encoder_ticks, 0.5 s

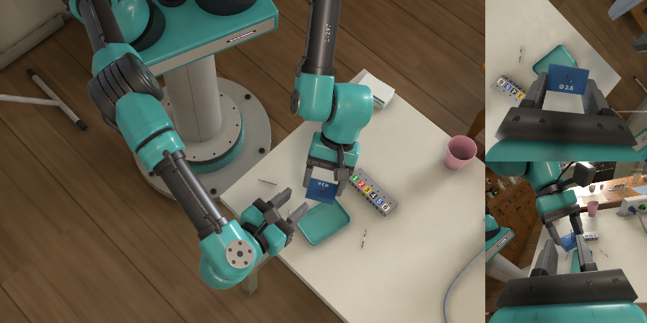R joints -5 62 46 59 96 -108, 737 -27 189, -33 93 -14, 94 33 2, 33. L joints -17 40 96 -5 23 -21, 704 64 133, 36 -39 -85, -64 -77 8, 60. Camera 1121 -281 1350, -40 16 -90, 42 91 -3
1995,2753,2569,2718,3143,823,33,1856,2500,3140,1994,2308,1805,60

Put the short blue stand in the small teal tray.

1986,2603,2752,2444,2944,760,94,1838,2543,3172,1565,2304,2452,50
